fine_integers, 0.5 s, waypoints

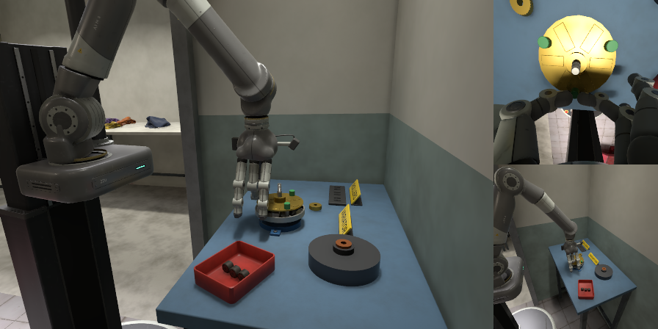R 489 167 75, -1 4 -100, 15 -99 -4, 6, tips 0 -17 158, 30 95 176, 0 12 159, -30 95 176. Base. Camera 781 -529 361, -41 87 -26, 91 41 -4
48875,16686,7484,-30928,-2367,68,625,0,-1710,15812,3034,9539,17575,0,1245,15945,-3034,9536,17598,0,0,0

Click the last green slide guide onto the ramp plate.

48874,16589,7798,-30967,-2362,103,653,0,-1862,15902,3034,9576,17587,0,1380,16080,-3034,9574,17607,5,0,2
